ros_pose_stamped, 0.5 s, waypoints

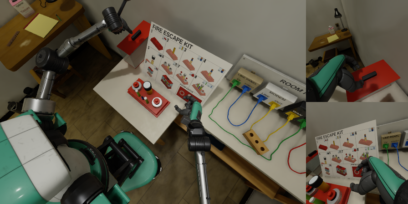R 558 -143 137, 6 79 -61, 100 -7 1, 27, tips 15 18 124, 15 76 126, 6 44 74, -10 40 66, -21 39 59. L 673 302 228, 42 -3 -91, -3 -100 2, 38, tips 15 -20 124, 24 -73 126, 6 -73 125, -10 -40 66, -21 -39 59. Base. Camera 369 -243 754, 16 31 -94, 66 -74 -13
right_pose: {position: {x: 0.5584, y: -0.1432, z: 0.1374}, orientation: {x: -0.654, y: -0.615, z: -0.325, w: 0.299}}
right_gripper: {position: 0.0273}
right_thumb: {thumb_x: 0.0147, thumb_y: 0.0176, thumb_z: 0.1243}
right_index: {index_x: 0.0154, index_y: 0.0760, index_z: 0.1258}
right_middle: {middle_x: 0.0063, middle_y: 0.0437, middle_z: 0.0744}
right_ring: {ring_x: -0.0100, ring_y: 0.0404, ring_z: 0.0661}
right_little: {little_x: -0.0213, little_y: 0.0389, little_z: 0.0593}
left_pose: {position: {x: 0.6730, y: 0.3020, z: 0.2281}, orientation: {x: 0.977, y: -0.011, z: 0.214, w: 0.012}}
left_gripper: {position: 0.0379}
left_thumb: {thumb_x: 0.0153, thumb_y: -0.0204, thumb_z: 0.1242}
left_index: {index_x: 0.0236, index_y: -0.0735, index_z: 0.1256}
left_middle: {middle_x: 0.0061, middle_y: -0.0730, middle_z: 0.1253}
left_ring: {ring_x: -0.0097, ring_y: -0.0399, ring_z: 0.0662}
left_little: {little_x: -0.0214, little_y: -0.0391, little_z: 0.0594}
base: {forward: 0.0000, left: 0.0000, turn_left: 0.000}

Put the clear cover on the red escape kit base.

right_pose: {position: {x: 0.5581, y: -0.1428, z: 0.1374}, orientation: {x: -0.654, y: -0.615, z: -0.324, w: 0.299}}
right_gripper: {position: 0.0275}
right_thumb: {thumb_x: 0.0149, thumb_y: 0.0180, thumb_z: 0.1242}
right_index: {index_x: 0.0153, index_y: 0.0757, index_z: 0.1258}
right_middle: {middle_x: 0.0062, middle_y: 0.0437, middle_z: 0.0745}
right_ring: {ring_x: -0.0100, ring_y: 0.0405, ring_z: 0.0656}
right_little: {little_x: -0.0211, little_y: 0.0396, little_z: 0.0585}
left_pose: {position: {x: 0.6866, y: 0.3034, z: 0.2131}, orientation: {x: 0.978, y: 0.008, z: 0.210, w: -0.001}}
left_gripper: {position: 0.0380}
left_thumb: {thumb_x: 0.0154, thumb_y: -0.0203, thumb_z: 0.1240}
left_index: {index_x: 0.0235, index_y: -0.0736, index_z: 0.1256}
left_middle: {middle_x: 0.0061, middle_y: -0.0732, middle_z: 0.1254}
left_ring: {ring_x: -0.0098, ring_y: -0.0400, ring_z: 0.0654}
left_little: {little_x: -0.0213, little_y: -0.0391, little_z: 0.0592}
base: {forward: 0.0001, left: 0.0001, turn_left: 0.000}
